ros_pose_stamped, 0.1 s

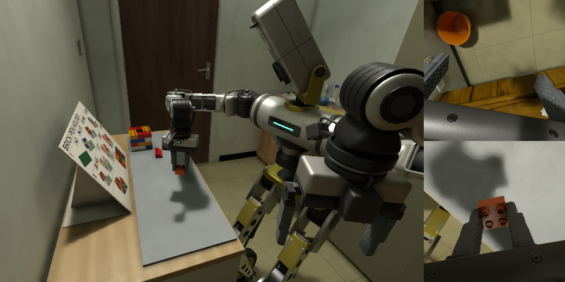R 359 -196 908, 0 0 -100, 75 -66 0, 30. L 400 300 1075, 0 0 -100, -75 66 0, 110. Base. Camera 677 380 1331, -55 -71 -43, -81 59 6
right_pose: {position: {x: 0.3587, y: -0.1957, z: 0.9081}, orientation: {x: -0.911, y: -0.412, z: -0.002, w: 0.002}}
right_gripper: {position: 0.0303}
left_pose: {position: {x: 0.3996, y: 0.2997, z: 1.0752}, orientation: {x: 0.410, y: -0.912, z: 0.000, w: 0.003}}
left_gripper: {position: 0.1100}
base: {forward: 0.0000, left: 0.0000, turn_left: 0.000}

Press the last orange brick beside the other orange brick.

right_pose: {position: {x: 0.3551, y: -0.2475, z: 0.9181}, orientation: {x: -0.933, y: -0.360, z: 0.002, w: 0.000}}
right_gripper: {position: 0.0000}
left_pose: {position: {x: 0.3995, y: 0.2995, z: 1.0753}, orientation: {x: 0.409, y: -0.912, z: -0.001, w: 0.002}}
